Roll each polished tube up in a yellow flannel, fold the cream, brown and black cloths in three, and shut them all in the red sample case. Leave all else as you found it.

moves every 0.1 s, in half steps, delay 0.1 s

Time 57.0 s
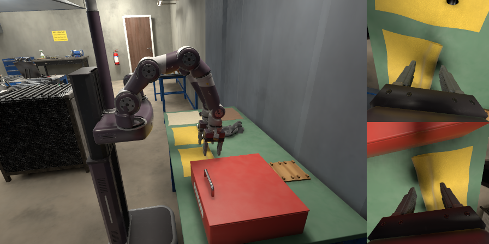C524 R526642470492600499401491487057e498523467 L522642500492600499599508513060e486531519

R503526503499500503500 L503524503
R505524502499500503500 L503526503499500503500
R503522501499500503500 L503524501499500503500
R501522502499500503500 L501522502499500503500
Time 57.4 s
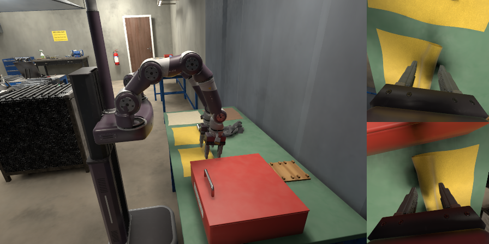C524 R527647470489599498401489487054e501528467 L523647500489599498599511513054e488536519

R501524502 L499522503
R498522501 L499522503500500500500
R496522501 L498522501
R496520501 L497520499
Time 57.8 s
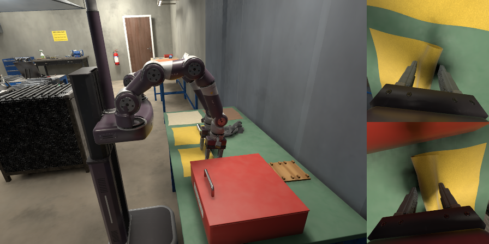C524 R527652470488599498402488487054e503533467 L523652500488599498598512513054e490541519

R496512501 L496512501
R498502501 L496504501
hold
R498498501
R498498501500500500460 L498498501500500500460
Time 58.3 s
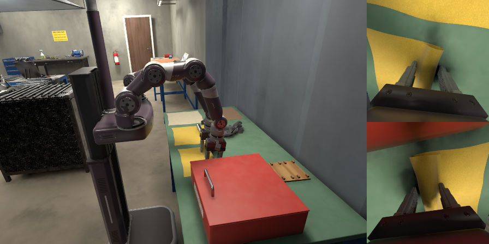C524 R527655470488599498402488487054e504535468 L523655500488599498598512513054e490544519

R498498501500500500460 L499498503500500500460
R498498501500500500460 L499498503500500500460
R498498501500500500490
R498498501500500500490
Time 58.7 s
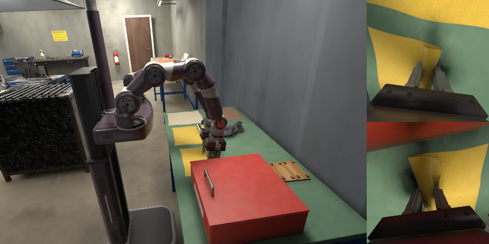C524 R527655470488599498402488487031e504535468 L523654500488599498598512513031e490544519

R498500501500500500490
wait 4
R498492501501500491500 L497494503501500493500
R498486501502500484500 L496488501502500484500
R496486500501500482500 L494486502503500481500
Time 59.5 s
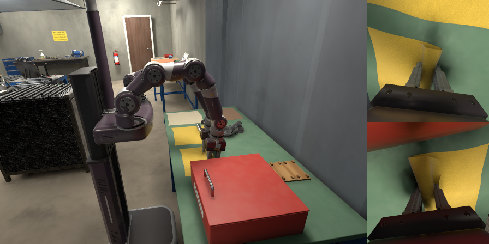C524 R527655470490599498401490487031e503534467 L523654500490599498599510513031e490543519

R493486499502500484500 L492488501502500484500
R493488499502502484500 L492490501502500484500
R494490500502502484500 L492490501502500484500
R494490500502500484500 L493490503502500484500
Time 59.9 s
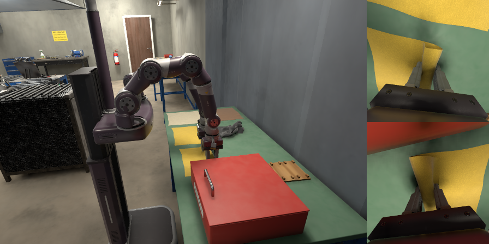C524 R526652470502600500401502487031e500530467 L523652500502600500599498513031e487537517

R494488500502500484500 L493490503502500484500
R493488499500502485500 L492490501502500484500
R493490499500502485500 L490490502503500486500
R493492499502500484500 L490490502505500485500
